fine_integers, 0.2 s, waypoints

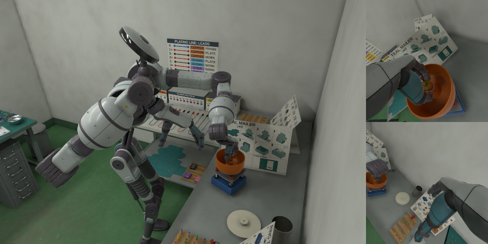R 348 -580 573, 0 0 -100, 100 0 0, 119, tips 21 -14 152, 30 130 154, 6 130 155. L 569 -179 206, 0 -2 -100, -47 -88 1, 35, tips 21 -30 153, 33 -86 154, 9 -85 154. Base. Camera 460 -1360 1127, -11 86 -51, 99 11 -3
34794,-58040,57303,22193,22215,77,11900,2132,-1359,15191,2994,12962,15359,576,13029,15450,56868,-17882,20639,30306,-7635,59,3515,2138,-2993,15320,3345,-8581,15439,852,-8515,15406,0,0,0

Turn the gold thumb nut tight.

34799,-57924,57392,22185,22211,94,11900,2125,-1353,15192,2996,12954,15362,572,13023,15453,56976,-17753,20713,30504,-7290,22,3504,2123,-3006,15319,3344,-8539,15436,851,-8443,15399,10,6,1
